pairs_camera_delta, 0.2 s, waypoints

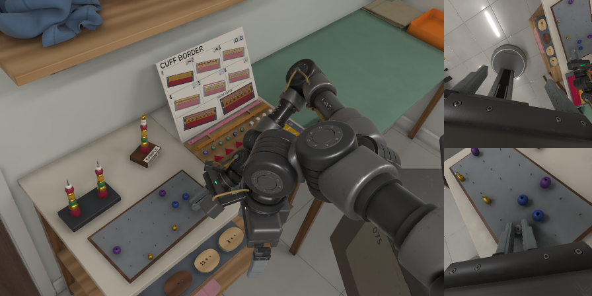R -84 174 1246, -74 60 29, -34 -72 61, 15. L 48 162 702, -12 68 73, -9 -74 67, 110. Base. Camera 1060, 12 -68 -73

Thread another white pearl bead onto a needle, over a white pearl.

R: position x=-14 y=-35 z=-38 rotation rx=+0.0 ry=+0.0 rz=+0.0 grip=-5 | L: position x=+1 y=+0 z=+0 | base forward=+0 left=+0 turn_left=+0.0
